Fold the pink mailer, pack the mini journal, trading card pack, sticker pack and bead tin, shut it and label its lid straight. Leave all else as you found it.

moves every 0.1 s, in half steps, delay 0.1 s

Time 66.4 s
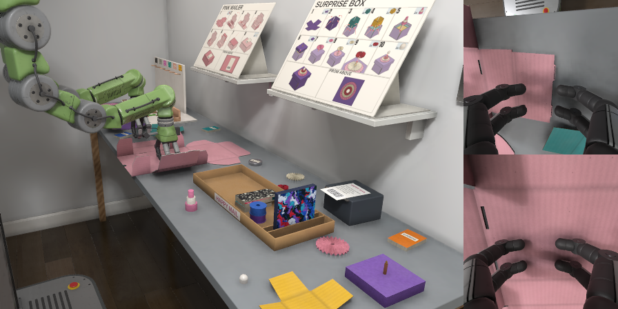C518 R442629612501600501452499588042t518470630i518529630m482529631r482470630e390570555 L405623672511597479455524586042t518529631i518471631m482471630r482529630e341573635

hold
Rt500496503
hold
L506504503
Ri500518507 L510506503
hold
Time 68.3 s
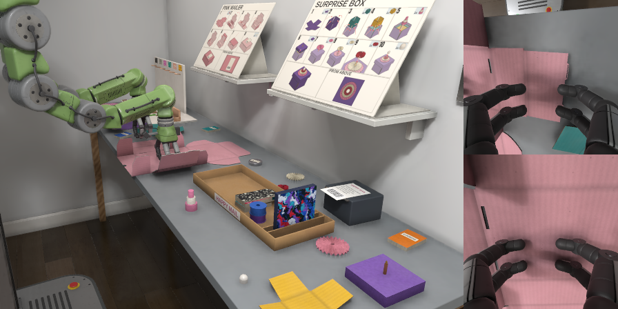C518 R442629612501600501452499588042t518471630i518529630m482530631r482471630e390570555 L408620666511597479455524586042t519529631i518471631m482471630r482529631e342572633

L514474486498500500500r500499500
L494500521496500499500t500501500
L480526553492500497500r500501500
Rm500506504r500493505e496510497 L482556549492500497500e494522521
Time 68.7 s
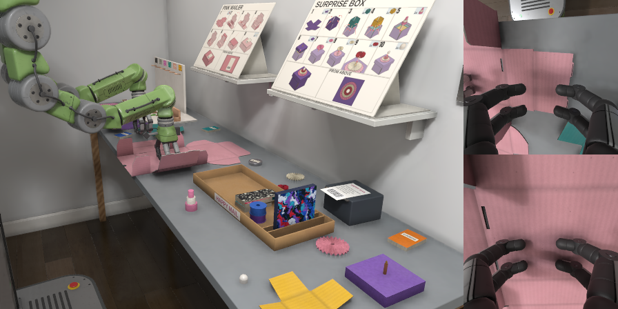C518 R442629612501600502452499588042t518471630i518530630m482530631r482471630e390570555 L408617667512597478455526585041t519529630i518471631m482471630r482528631e342571633

L493568525
L501550506498500500500
Rt500497502m500506503
hold
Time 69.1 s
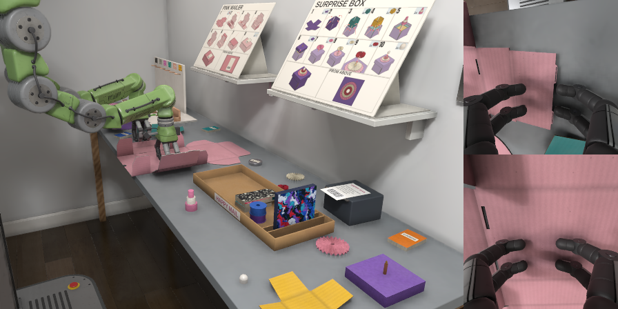C518 R442629612501600501452499588042t518471630i518529630m482530631r482471630e390570554 L406627671514596474455529585042t519529630i518471631m482471630r482529631e341575636

hold
Ri500517507 L506508501504500503500
Rm500505503r500492504 L506514499509500505500
L511512491509500505500
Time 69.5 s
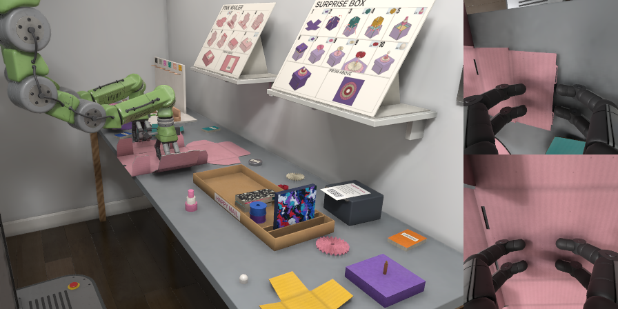C518 R442629612501600501452499588042t518471630i518529630m482530631r482471630e390570555 L406628671512596476455527585042t519529630i518471631m482471630r482529631e341575636

L516506480
L516488482t499500501
L512468484
Rr500493505 L516456482t499495499r500496499
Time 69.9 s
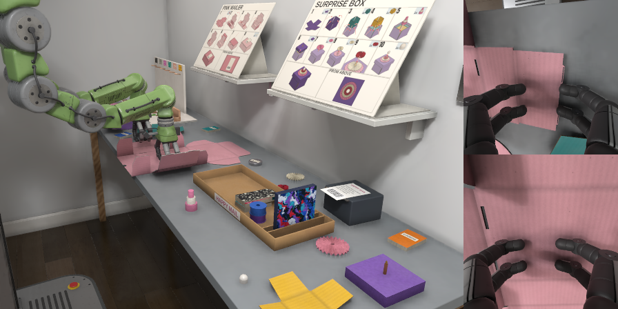C518 R442629612501600501452499588042t518470630i518529630m482529630r482470630e390570555 L407626669511597480454523586047t518534632i518471631m482471630r482533631e342575634

L519458475t500493498r500494499
Rt500499502 L521466471t500492498r500493499
L519478475496500499500t500491498r500492499
Ri500519507r500494505 L503504508492500497500t500490498r500492499
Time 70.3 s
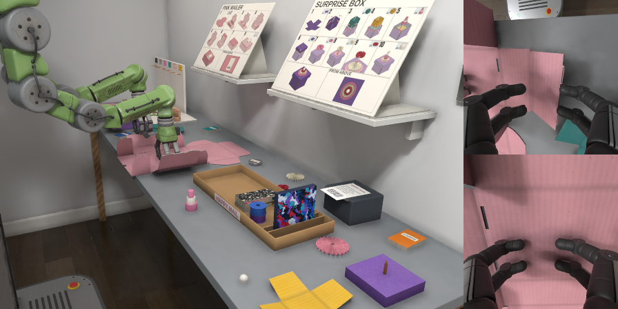C518 R442629612501600501452499588042t518470630i518529630m482529630r482470630e390570555 L408616666511597480454522586046t518533631i518471631m482471630r482533631e342572633

L485532542490500497500t500491498r500493499
L485558542492500497500r500495499
L493568523494500497500t500502501r500501500
L501550506t500504501r500503501
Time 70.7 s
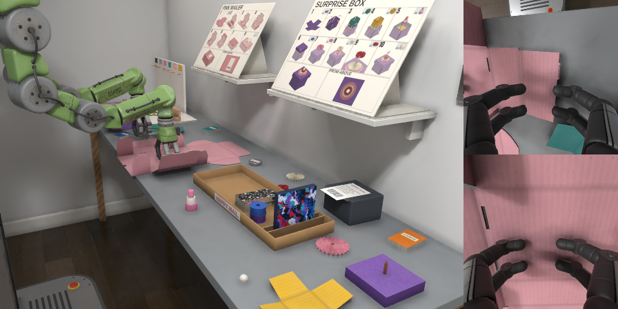C518 R442629612501600501452499588042t518471630i518530630m482530630r482471630e390570554 L406625671514596474455529585037t518524629i518471631m482471630r482525630e341574636

L504520503t500505501r500504501
hold
hold
Ri500517507r500492505
hold
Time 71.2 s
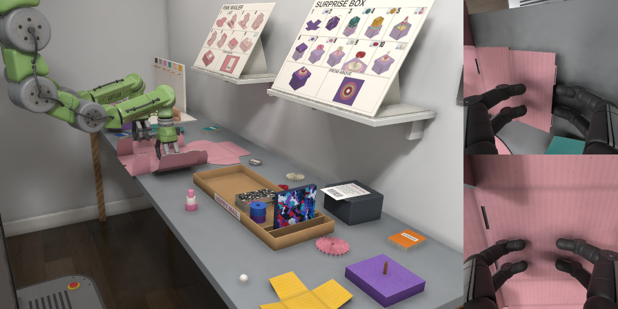C518 R442629612501600501452499588042t518471630i518530630m482530630r482471630e390570555 L406627671514596474455529584042t518529630i518471631m482471630r482529631e341574636

L504506501502500504500
Rm500504504r500492506 L504512501507500505500
L507512495509500505500
L514510484
L516498480
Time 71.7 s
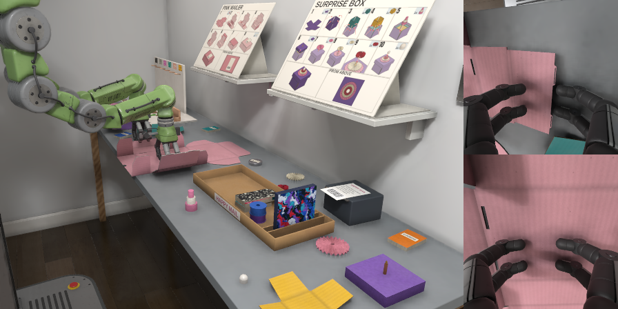C518 R442629612501600501452499588042t518471630i518529630m482530631r482471630e390570555 L406628671512597478454525586042t518529630i518471631m482471630r482529630e341575635

L512478484t501500501
L514460484
L517456478t501496500r500496499
Rt500499502 L519462475t500495499r500495499
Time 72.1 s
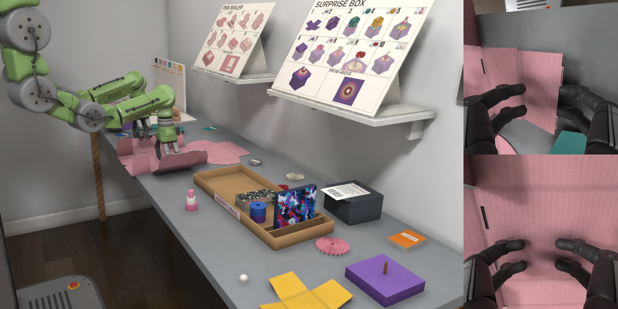C518 R442629612501600501452499588042t518470630i518529630m482529631r482470630e390570555 L407623668512597479454524586045t519532631i518471631m482471630r482533631e342574634

L519470474r500495499
L507488495496500500500t500495500r500495500
Rt500499502 L488512536494500499500t500497500r500496500
Rm500504503 L480540553494500497500
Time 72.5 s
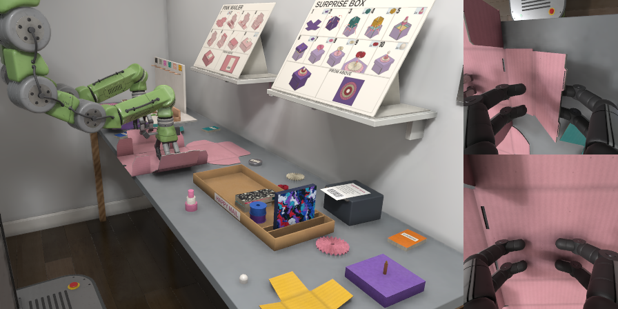C518 R442629612501600502452499588042t518471630i518529630m482529631r482471630e390570555 L409616664512597479454525586041t519528631i518471631m482471630r482529630e342571633

L488564536494500497500r500501500
L498560514496500499500t500502500
L502534504r500502500
Rr500491505
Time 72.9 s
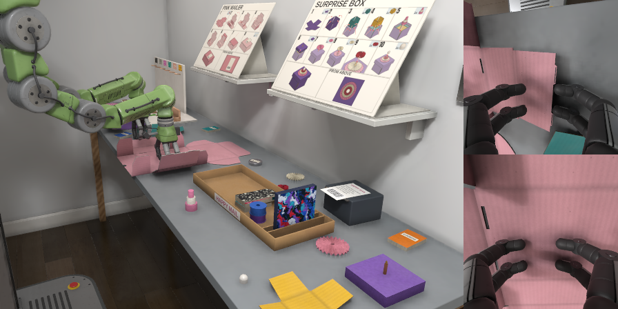C518 R442629612501600501452499588042t518471630i518529630m482530631r482471630e390570554 L406626671514596474455529584040t519527631i518471631m482471630r482527630e341574636

Lr500501500
hold
Rm500503503 L504500503502500502500
L506490503507500505500
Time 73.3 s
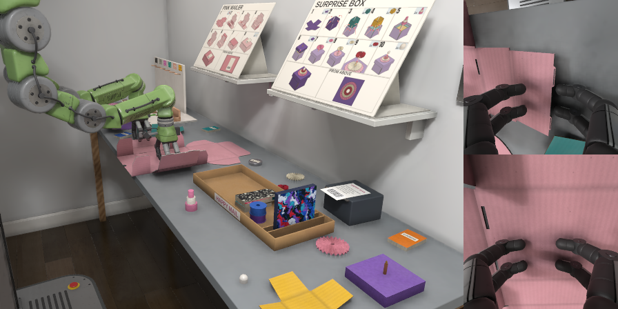C518 R442629612501600501452499587042t518471630i518529630m482530631r482471630e390570555 L406627671514596474455529584041t519529631i518471631m482471630r482529630e341574636

L509490495509500505500
Re496510497 L514498482e503510488
L517498476
L516484482
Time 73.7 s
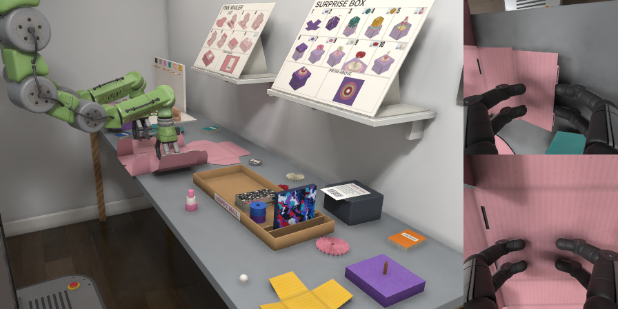C518 R442629612501600501452499587042t518471630i518529630m482529631r482471630e390570555 L406625670512597479454524586042t519529631i518471631m482471630r482529631e341574634

Rt500499502 L516472482
L517470478t499495499r500496499
L519472474r500495499
Rt500500501 L521478471t499494499
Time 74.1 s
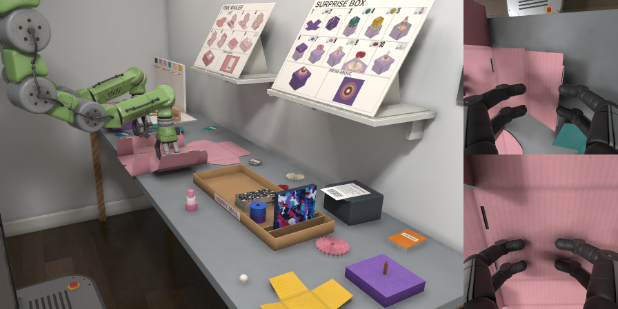C518 R442629612501600501452500587042t518470630i518529630m482529631r482470630e390570555 L408619667512597480454524586045t519533631i518471631m482471630r482532631e342573633

L519486475r500494500
Rt500501501r500492505 L516498484t500493499
hold
L509512495r500497501
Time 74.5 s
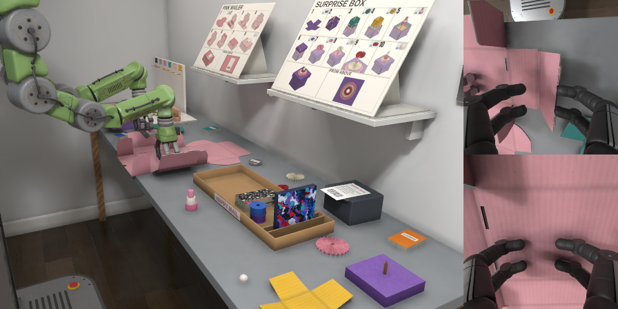C518 R442629612501600501452499587042t518470630i518529630m482529631r482470630e390570555 L410614663512597480454523586042t518529630i518471631m482471630r482528630e343571632

Ri500518507r500492505
Rm500504502 Lr500500502
Lt501499501
Lt501500502r500501503
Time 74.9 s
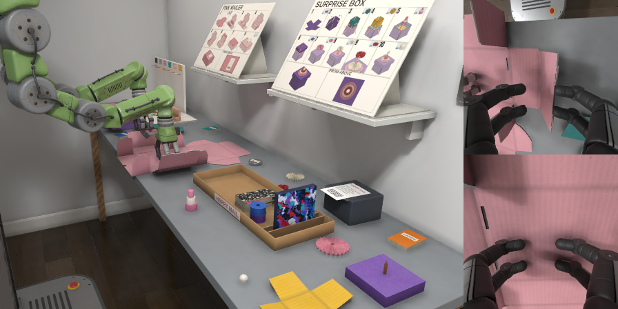C518 R442629612501600501452499587042t518471630i518529630m482529631r482471630e390570555 L410614663512597480454524586039t518526629i518471631m482471630r482526629e343571632

Ri500518507 Lr500502502
L499508510t500501502
Ri500518507 L486496536496500500500r500501500
L480508549496500499500r500501499
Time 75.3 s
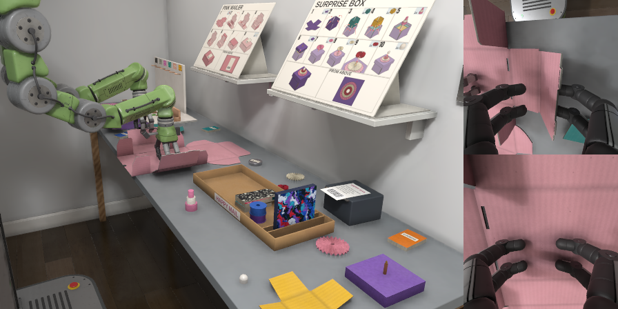C518 R442629612501600501452499588042t518471630i518529630m482530630r482471630e390570555 L410615663512597479455524586040t519527631i518471631m482471630r482528632e343571632

L484538546496500499500t500501500
L491564529496500499500
Rm500503503 L499570510496500499500
L504554500t500501499
